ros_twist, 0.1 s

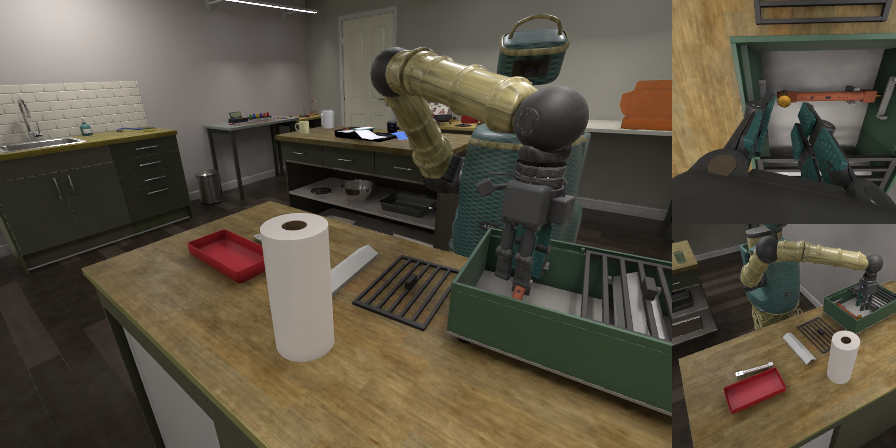R 714 195 156, 0 0 -100, -98 22 0, 33. Camera 1271 288 453, -69 -60 -39, -64 76 -4

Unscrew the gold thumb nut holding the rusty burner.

twist: {linear: {x: 0.001, y: -0.001, z: -0.021}, angular: {x: 0.00, y: 0.01, z: -0.05}}
gripper: {position: 0.033}
